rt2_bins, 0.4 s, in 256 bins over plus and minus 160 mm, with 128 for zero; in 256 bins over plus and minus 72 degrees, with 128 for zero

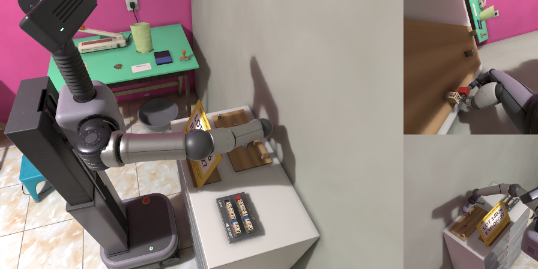R 647 -19 33, 37 3 -93, -9 100 0, 4, tips 13 29 104, 13 52 105, 6 37 53, -8 36 47. Base. Camera 264 -672 899, 14 63 -76, 97 -23 -2

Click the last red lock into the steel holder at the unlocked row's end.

0 127 118 163 128 127 111 255 128 128 128 128 128 128 128 128 128 128 128 128 128 128 128
